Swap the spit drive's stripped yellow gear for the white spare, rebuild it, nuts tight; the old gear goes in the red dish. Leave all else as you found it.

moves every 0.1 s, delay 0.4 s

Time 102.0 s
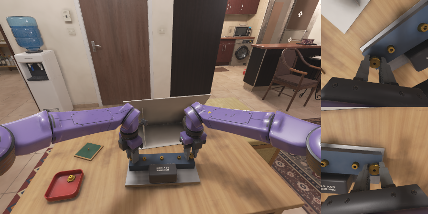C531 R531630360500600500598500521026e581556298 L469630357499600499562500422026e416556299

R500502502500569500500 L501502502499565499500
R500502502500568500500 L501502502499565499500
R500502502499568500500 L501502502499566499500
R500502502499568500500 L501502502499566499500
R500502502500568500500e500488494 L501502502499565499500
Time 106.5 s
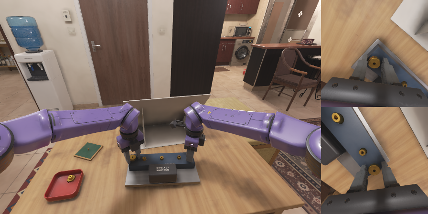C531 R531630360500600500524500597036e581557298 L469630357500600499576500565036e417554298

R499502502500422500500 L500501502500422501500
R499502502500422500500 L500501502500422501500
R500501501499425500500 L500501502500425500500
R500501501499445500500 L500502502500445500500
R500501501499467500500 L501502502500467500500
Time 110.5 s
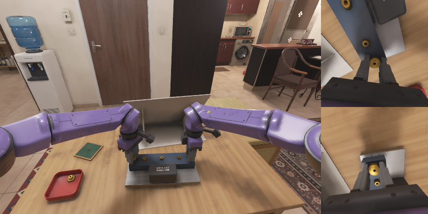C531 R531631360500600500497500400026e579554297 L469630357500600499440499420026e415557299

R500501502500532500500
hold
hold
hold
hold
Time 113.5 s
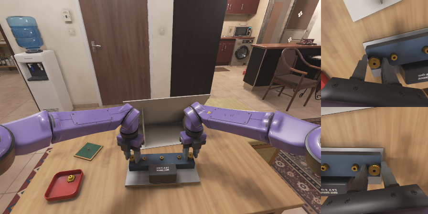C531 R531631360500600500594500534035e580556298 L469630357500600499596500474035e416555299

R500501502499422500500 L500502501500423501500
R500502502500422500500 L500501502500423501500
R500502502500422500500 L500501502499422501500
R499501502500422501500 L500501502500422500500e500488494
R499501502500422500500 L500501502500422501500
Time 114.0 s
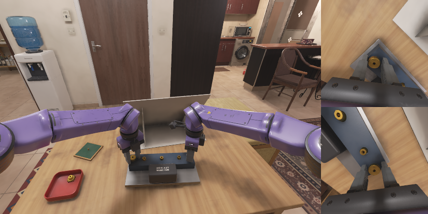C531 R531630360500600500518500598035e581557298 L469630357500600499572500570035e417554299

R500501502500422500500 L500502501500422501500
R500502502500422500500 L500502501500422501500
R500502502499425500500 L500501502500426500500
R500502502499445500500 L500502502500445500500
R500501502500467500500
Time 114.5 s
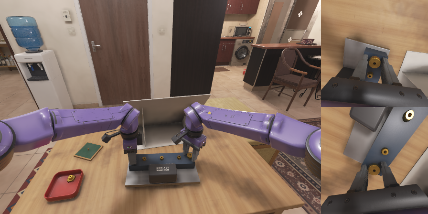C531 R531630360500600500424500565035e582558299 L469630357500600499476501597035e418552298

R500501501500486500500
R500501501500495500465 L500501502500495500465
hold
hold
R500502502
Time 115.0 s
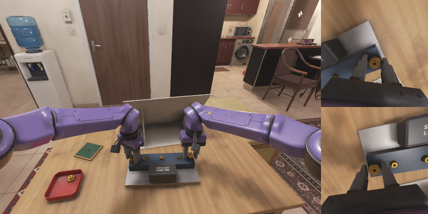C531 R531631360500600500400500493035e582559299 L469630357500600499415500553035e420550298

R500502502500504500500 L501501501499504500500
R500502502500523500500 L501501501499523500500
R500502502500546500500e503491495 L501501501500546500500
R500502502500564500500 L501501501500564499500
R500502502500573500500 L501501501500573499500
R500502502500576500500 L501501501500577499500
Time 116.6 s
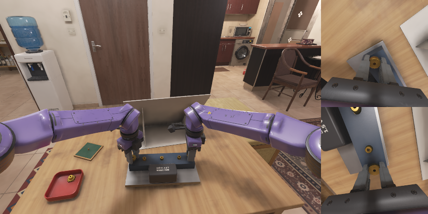C531 R531631360500600500514500599027e581557298 L469631357500600499569501572027e417554299

R500502502500578500500 L501501502500578499500
R500502502500578500500 L501501502499578498500
R500502503500579500500 L501501502499579498500
R500502503500579500500 L501501502499579499500
R500502503500578500500 L501501502500578499500
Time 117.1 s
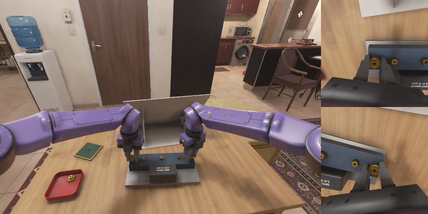C531 R531631360500600500592500538027e581556298 L469631357499600499597500477027e416555299

R500502502500578500500e501488494 L501501502499578499500e494494495
R500502502500578500500 L501501502499578498500
R500502502500578500500 L501501502499578499500
R500502502500578500500 L501501501499578499500
R500502502500578500500 L501501501499578499500
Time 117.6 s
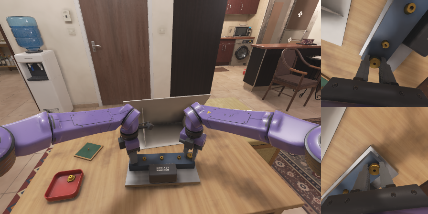C531 R531631360500600500579500439027e580555298 L469631357499600499529500404026e415556299

R500502502500578500500 L501501501499578499500
R500502502500578500500 L501501501499578499500
R500502502500575500500 L501501501499574499500
R500502502500555500500 L501501501499555499500
R500502502500533500500 L501501501500533499500
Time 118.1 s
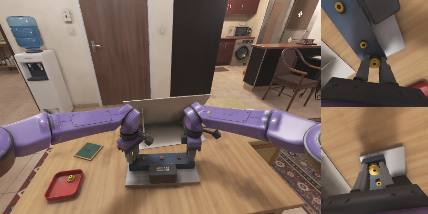C531 R531631360500600500488500401027e578554298 L469631357500600500432500427026e415557299

hold
hold
hold
hold
R500502502500500500510 L501501502499500500510
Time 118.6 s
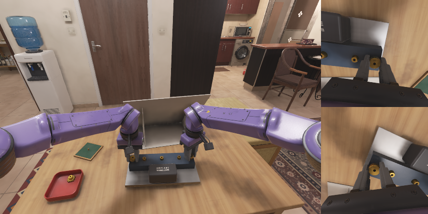C531 R531631360500600500417500444027e577552297 L469631357500600499400500504026e414558300

R500502502500500500509 L501501502499499500509
hold
hold
R500501502500496500500 L500502501500496500500
R500501502500477500500 L500502501500477500500
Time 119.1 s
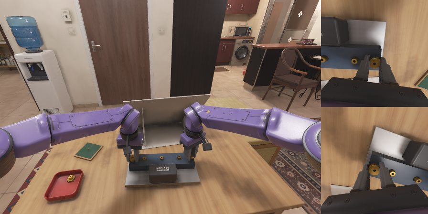C531 R531631360500600500415500448035e577552297 L469631357500600499400500509028e414558299

R500501502500454500500 L500502501500455500500
R500502502500436500500 L500501502500436501500
R500502502500427500500e506496496 L500501502500427501500e497490494
R499501502500424500500 L500501502500423501500
R500501502500423500500 L500501502500422501500
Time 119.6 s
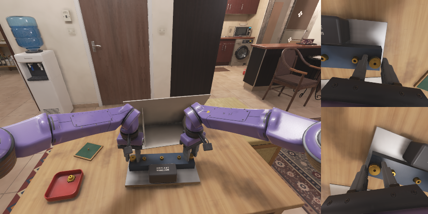C531 R531631360500600500417500444036e577552297 L469631357500600499400500503035e414558300

R500501502500422500500 L500502502500422501500
R500502502500422500500 L500502502500422501500
R500502502500422500500 L500502502500422501500
R500501502500422500500 L500501501500422501500
R500501502500422500500 L500501501500422500500
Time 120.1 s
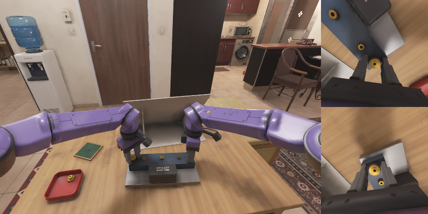C531 R531631360500600500495500400036e578554298 L469630357500600499437499422035e415557299

R500501502500422500500 L500501501500422500500
R500501502500422500500 L500502502500422501500
R500502502500422500500 L500502502500422501500e498489494
R500502502500422500500 L500502502500422501500
R499502502500422500500 L500501502500422501500
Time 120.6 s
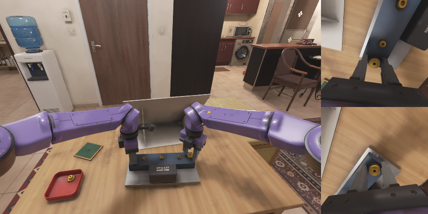C531 R531631360500600500583500445036e580555298 L469630357500600499535499406035e415556299

R499501501500422500500 L500501502500422501500
R499501501500422500500 L500502502500422501500
R500502502500422500500 L500502502500422501500
R500502502499422500500 L500501502500422501500
R500502502499422500500e505494496 L500501502500422501500
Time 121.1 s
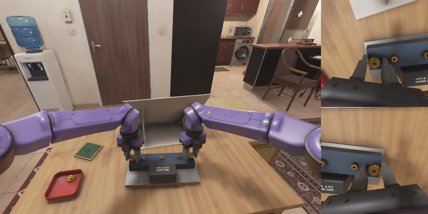C531 R531631360500600500590500544036e580557298 L469630357500600499599500483035e416555299

R500501502500422500500 L500501502500422500500
R500501502500422500500 L500501502500422500500
R500501502500422500500 L500502501500422500500e500488494
R500501501499422500500 L500502501499422501500
R500502502499422500500 L501502502499422501500
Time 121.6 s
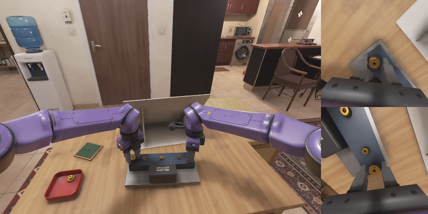C531 R531631360500600500508500600036e581558299 L469630357500600499565501576035e417554299

R500502502500422500500 L500501502499422501500
R500502502500425500500 L500501502500425501500
R499502502500445500500 L500501502500445501500
R499501501499467500500 L500502501500467500500
hold
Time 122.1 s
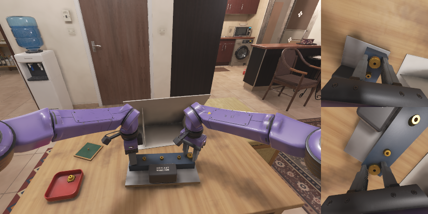C531 R531631360500600500418500557036e581558299 L469631357500600499467501594035e418552298

R500501502500495500464 L500502502500495500465
R500502502500499500500 L500501502
hold
hold
R500502502500504500500 L501501502500504500500
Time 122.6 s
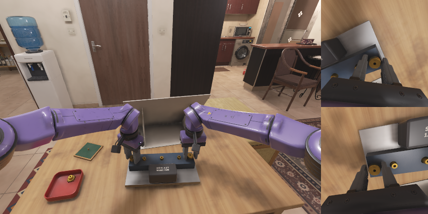C531 R531631360500600500400500492036e582559299 L469631357500600499414501552035e419551298

R500502502500523500500 L501501502500523500500
R500502502500546500500 L501501502500546499500
R500502502500564500500 L501501502500564499500
R500502502500573500500e504491495 L501501502500573499500
R500502502500576500500 L501501502500577499500
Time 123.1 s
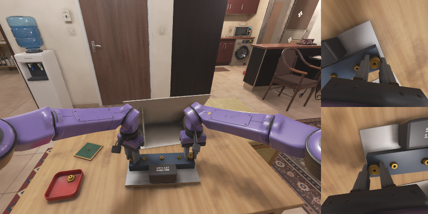C531 R531631360500600500400500492027e582559299 L469631357500600499415501552027e420551298

R500502502500577500500 L501501502500578499500
R500502502500578500500 L501501502499578499500
R500502502500578500500 L501501502499578499500
R500502502500578500500 L501501502499578499500
R500502502500578500500 L501501502499578499500
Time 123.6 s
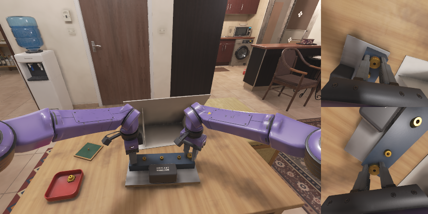C531 R531631360500600500428500570027e582558299 L469631357500600499483501599027e418552298

R500502502500578500500 L501501502499579499500e493496495
R500502502500578500500e502490495 L501501502499579499500
R500502502500578500500 L501501502499578499500
R500502502500578500500 L501501502500578499500
R500502502500578500500 L501501502500578499500
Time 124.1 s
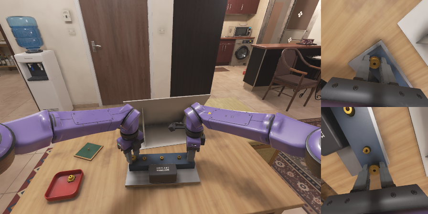C531 R531631360500600500524500597027e581558299 L469631357500600499576501565027e417554299

R500502502500578500500 L501501502500578499500
R500502502500578500500 L501501502500578498500
R500502502499578500500 L501501502499578498500
R500502502499578500500 L501501502499578498500
R500502502499579500500 L501501502499578499500
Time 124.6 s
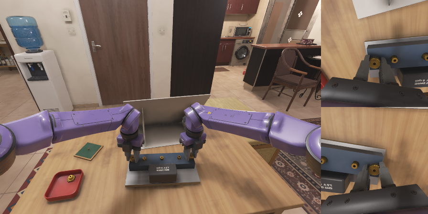C531 R531631360500600500596500529027e581556298 L469631357499600499594500467027e416555299

R500502502500579500500e500488494 L501501502499578499500
R500502502500578500500 L501501502499578499500
R500502502500578500500 L501501502499578499500
R500502502500578500500 L501501502499578498500
R500502502500578500500 L501501502499578499500e495494496
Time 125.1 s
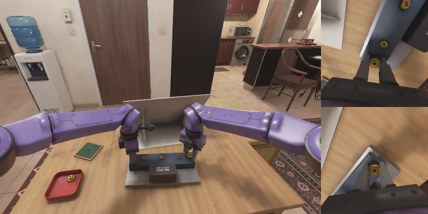C531 R531631360500600500573500432027e580556298 L469631357499600499519500402027e415556299

R500502502500578500500 L501501502499578499500
R500502502499578500500 L501501502500578499500
R500502502499574500500 L501501502500575499500
R500502502500555500500 L501501502500555499500
R500502502500533500500 L501501502500533499500
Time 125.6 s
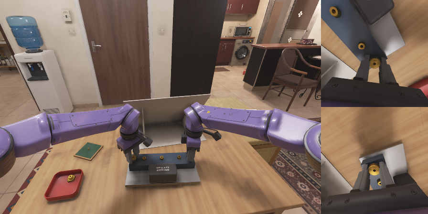C531 R531631360500600500478500402027e578554298 L469631357500600499425499434027e415557299

hold
hold
hold
hold
R500502502499500500510 L501501502500499500510
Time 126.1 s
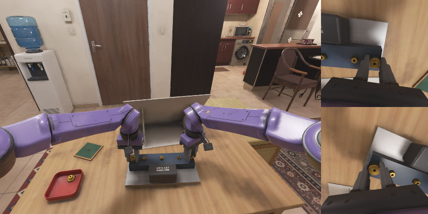C531 R531631360500600500416500445027e577552297 L469631357500600499400500505027e415558300

R500502502499500500509 L501501502500499500509
hold
R500501502500500500500
R500501502500496500500 L499502501499496500500
R500501502500477500500 L499502501499477500500
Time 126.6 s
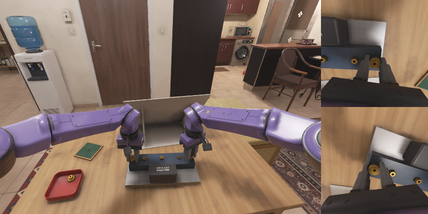C531 R531631360500600500415500448037e577552297 L469631357500600499400500508037e414558300

R500501502500456500500 L500502501500455500500
R500502502500438500500 L500501502500437501500
R500502502500430500500 L500501502500428501500
R499501502500426500500 L500501502500425501500
R500501502500425500500 L500502502500424500500
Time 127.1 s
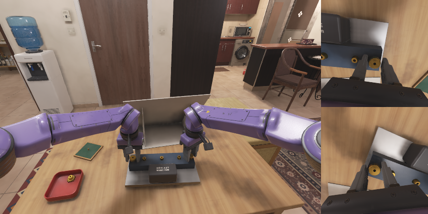C531 R531631360500600500421500439036e577553297 L469631357500600499400500497035e414558300

R500501502500425500500 L500502502500424500500e497491495
R500501502500424500500 L500502502500423500500
R500502502500424500500 L500501502500423501500
R500502502500424500500 L501501502500423501500
R500502502500425500500e506495496 L500501501500423501500
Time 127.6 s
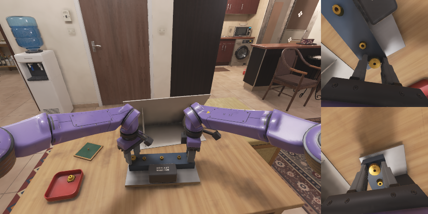C531 R531631360500600500502500400036e579554298 L469631357500600499444499417035e415557300

R500501502500425500500 L500502502500424501500
R500501501500425500500 L500502501500424501500
R500501501499424500500 L500502502500424501500
R500502502499424500500 L500501502500423501500
R500502502500424500500 L500501502500423500500
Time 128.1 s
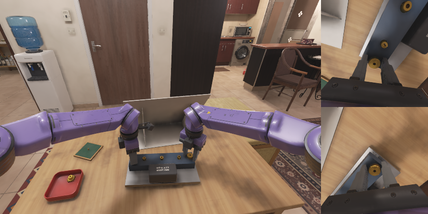C531 R531631360500600500586500449036e580556298 L469631357500600499542499409035e415556299

R500502502500425500500 L500501502500423500500
R499501502500425501500 L501501501500423500500e498489494
R499501502500425500500 L501501501500423501500
R500501502500424500500 L501502502499423501500
R500502502500424500500 L500502502499423501500
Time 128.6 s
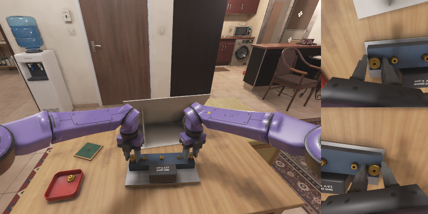C531 R531631360500600500589500545036e580557298 L469631357500600499599500488035e416555299

R500502502499424500500 L499502502500423501500
R499502502499425500500 L499501502500424501500
R500501502500425500500 L500501501500424501500
R500501502500425500500 L501501501500424501500
R500501502500428500500 L501502502500427501500
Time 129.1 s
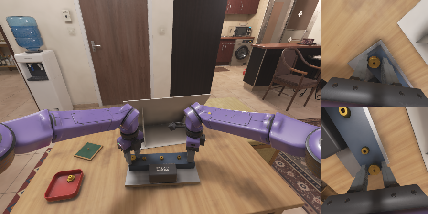C531 R531631360500600500509500600036e581557298 L469631357500600499561501579035e417554299

R500502501500447500500 L501502502500446500500
R500502501500468500500 L500502502500468500500
hold
R500501502499495500464 L499501502500495500465
L500501502
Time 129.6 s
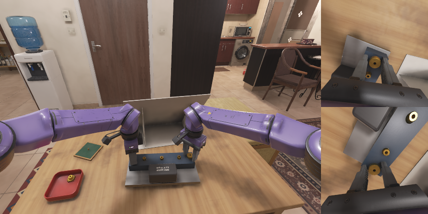C531 R531631360500600500422500563036e582558299 L469631357500600499467501594035e418552298

hold
hold
R500501502500504500500 L500501501499504500500e497491495
R500502502500522500500 L500501501499522500500
R500502502500543500500e503490495 L500501501499543499500
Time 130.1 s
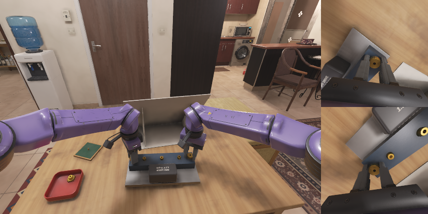C531 R531631360500600500412500547027e582559299 L469631357500600499449500586027e418552298

R500502502500560500500 L500501501499561499500
R500502502500568500500 L500501501499569499500
R500502502500571500500 L500501502499572499500
R500502502500572500500 L500501502499574499500
R500502502500572500500 L500501502500574499500
R500502502500573500500 L500501502500574499500
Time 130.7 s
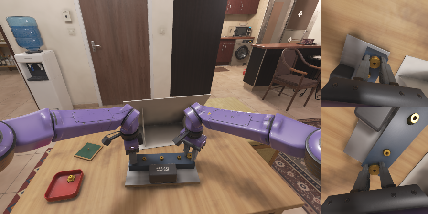C531 R531631360500600500432500574027e581558299 L469631357500600499481501598027e418552298

R500502502500573500500 L500502502500574499500
R500502502500573500500 L500502502500574499500
R500502502500572500500 L500502502500574499500
R500502502499572500500 L500501502500574499500
R500502503499573500500 L500501502500575499500
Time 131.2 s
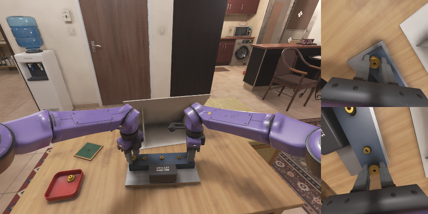C531 R531631360500600500521500598027e581557298 L469631357500600499571501571027e417554299

R500502503499573500500e501489495 L501502502500575499500e494495496
R500502503500573500500 L501502502500574499500
R500502503500573500500 L501502502499574499500
R500502503500573500500 L501502502499574499500
R500502503500573500500 L501502502499574499500
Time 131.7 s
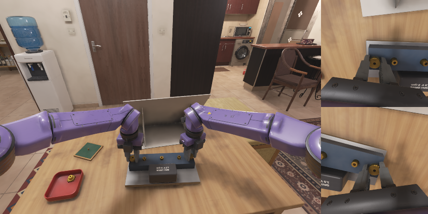C531 R531631360500600500592500539027e581557298 L469631357500600499598500480027e416556299

R500502503500573500500 L501502502499574498500
R500502503500571500500 L501502502499573499500
R500502503500566500500 L501502502499568499500
R500502502500561500500 L501501502499562499500
R499502502500557500500 L500501502499557499500
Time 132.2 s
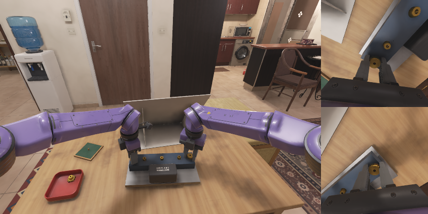C531 R531631360500600500584500445027e580556298 L469631357499600500537500407027e415556299

R499502502499555500500 L500501502499554499500
R499502502499554500500 L500501502500554500500
R500502502500552500500 L500501502500551500500
R500501502500538500500 L501502502500539500500
R500501502500523500500
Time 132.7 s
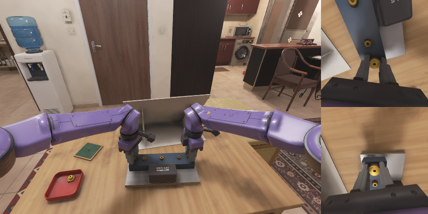C531 R531631360500600500513500401027e579555298 L469631357500600499452499412027e414557300

L500502502
hold
hold
hold
L500502502500509500500
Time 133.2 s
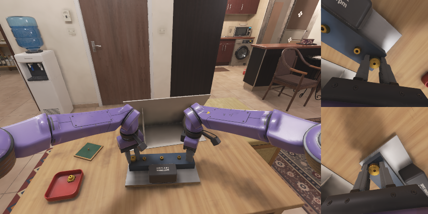C531 R531631360500600500457500410027e579554298 L469631357500600499411500454027e414558300

L500502502500515500500
L501502502500515500500
hold
hold
hold
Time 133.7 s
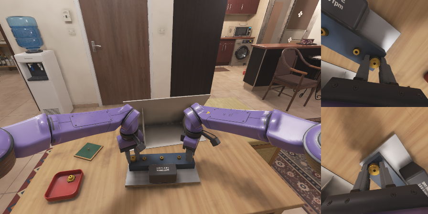C531 R531631360500600500454500411027e578554298 L469631357500600499409500458026e414558300

hold
hold
R500501502500501500512 L500502501500503500512
hold
hold
R500502502 L500501502
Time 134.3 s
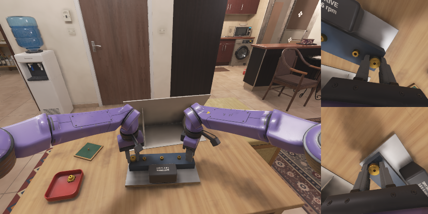C531 R531631360500600500454500411027e579554298 L469631357500600499406500467027e414558300

R500496502 L500495502499500500500
R500485502 L501483502
R501475501502499500505 L498473501502500499506
R503471499506497501500e515475480 L494468498508500498500
R507473497511494502508e526473474 L490471495514500496510e466476472
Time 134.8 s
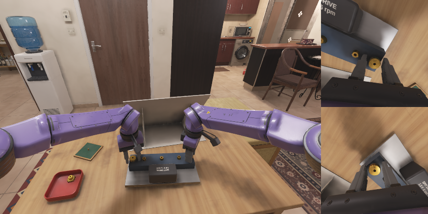C531 R531631360500600500453500412039e578554298 L469631357500600499405500470039e414558300

R509477496516491503500 L489476495520500495500e458479467
R511481496520489503509 L490482496523500494510
R510485497522488503500 L491485497525500493500
R509487497523488502508 L491486497526500493510
R508488497523489502500 L490486496526500493500
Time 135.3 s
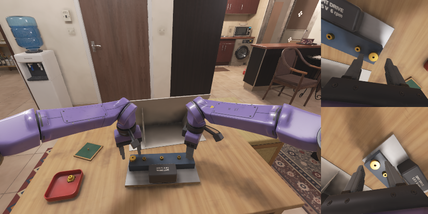C531 R532623359499600505455504411052e581549294 L467622356502600505405503470055e410553296

R508488496524489501509 L489485495526500493509
R508487496524489500500 L488484494526500493500
R510487495524489500508 L488484493525500493508
R510486494524489499500 L488484493524500494500
R511486493523490499507 L490486493520500494503
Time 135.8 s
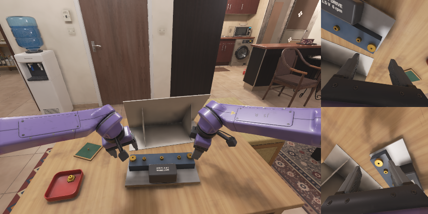C531 R536616358493594533468529410069e595544283 L463615354510592538406521473075e394550284

R510487493521491498500e533511467 L493489495515500496500
R508489495518493498500e530516473 L496494497509500497500
R506492497513495498500e526518480
R504495499509497499500
L499501502
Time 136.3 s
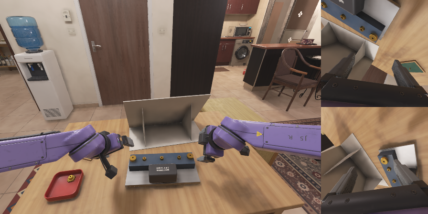C531 R540610355487579560481557420093e607543272 L458609351517574565408536483094e381554272

hold
hold
hold
hold
hold
